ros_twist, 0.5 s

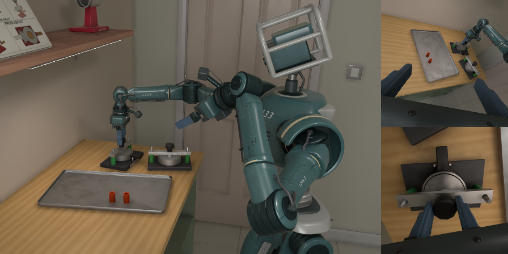R 562 -488 98, 0 0 -100, 28 96 0, 38. L 357 116 409, 48 -69 -54, -69 -68 27, 110. Base. Camera 542 1145 737, -16 -93 -33, -99 16 4

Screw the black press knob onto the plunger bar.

right_twist: {linear: {x: 0.000, y: 0.001, z: -0.003}, angular: {x: -0.01, y: 0.01, z: -0.47}}
right_gripper: {position: 0.034}
left_twist: {linear: {x: 0.000, y: 0.000, z: 0.000}, angular: {x: 0.00, y: 0.00, z: 0.00}}
left_gripper: {position: 0.110}
cmd_vel: {linear: {x: 0.000, y: 0.000}, angular: {z: 0.000}}
